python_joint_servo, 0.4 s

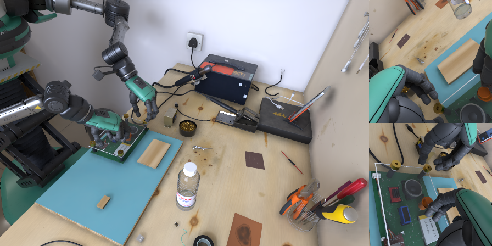R joints 49 25 -43 94 49 -70 -8, 548 -30 61, 1 0 -100, 63 78 0, 49, tips 15 15 124, 24 78 125, 7 79 125, -10 40 66, -21 39 59. L joints 83 40 -87 99 43 -67 66, 582 102 82, 0 0 -100, -100 3 0, 27, tips 15 -26 125, 23 -67 125, 6 -68 125, -10 -40 66, -21 -39 60. Torso joints 219. Base. Camera 926 -399 558, -27 72 -64, 91 41 7
right.servo_j([0.848, 0.428, -0.758, 1.645, 0.860, -1.227, -0.143])
right.gripper.move(0.049)
right.move_thumb(0.015, 0.015, 0.124)
right.move_index(0.024, 0.078, 0.125)
right.move_middle(0.007, 0.079, 0.125)
right.move_ring(-0.010, 0.040, 0.066)
right.move_little(-0.021, 0.039, 0.059)
left.servo_j([1.451, 0.699, -1.516, 1.733, 0.757, -1.169, 1.154])
left.gripper.move(0.027)
left.move_thumb(0.015, -0.026, 0.125)
left.move_index(0.023, -0.067, 0.125)
left.move_middle(0.006, -0.068, 0.125)
left.move_ring(-0.010, -0.040, 0.066)
left.move_little(-0.021, -0.039, 0.060)
torso.move(0.219)
base.move(0.000, 0.000, 0.000)

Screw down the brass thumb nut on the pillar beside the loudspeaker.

right.servo_j([0.843, 0.426, -0.764, 1.630, 0.857, -1.219, -0.152])
right.gripper.move(0.051)
right.move_thumb(0.016, 0.014, 0.124)
right.move_index(0.024, 0.080, 0.125)
right.move_middle(0.007, 0.078, 0.125)
left.servo_j([1.443, 0.689, -1.518, 1.707, 0.753, -1.153, 1.146])
left.gripper.move(0.026)
left.move_thumb(0.015, -0.027, 0.125)
left.move_index(0.024, -0.067, 0.125)
left.move_middle(0.006, -0.067, 0.125)
left.move_ring(-0.010, -0.040, 0.067)
